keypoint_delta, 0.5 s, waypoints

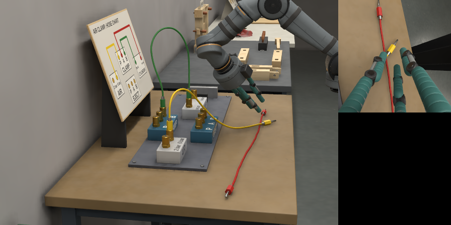R 290 535 1845, 57 74 34, 68 -67 31, 36. Base. Camera 620, 0 29 96, 100 2 0

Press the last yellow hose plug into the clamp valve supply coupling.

R506525510511496499505493502 B500500500
